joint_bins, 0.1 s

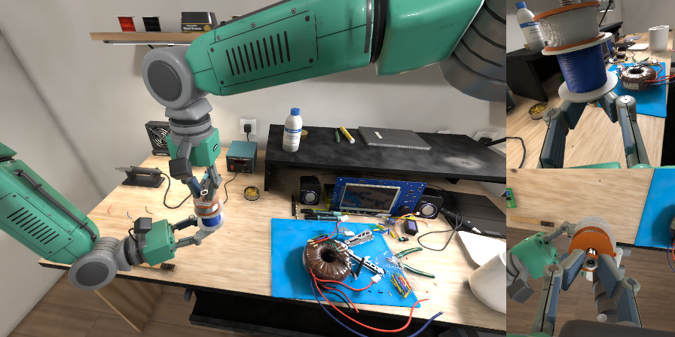R joints 124 -12 71 77 -51 -75 84, 410 140 261, -1 0 -100, -10 -99 0, 16. L joints 114 35 13 132 -79 67 -23, 407 144 160, 50 -87 0, -87 -50 1, 10. Torso joints 262. Base. Camera 131 13 531, 81 8 -59, 10 -99 0

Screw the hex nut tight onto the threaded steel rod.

133 126 122 128 135 132 165 0 128 128 128 128 128 128 128 0 128 128 128 128
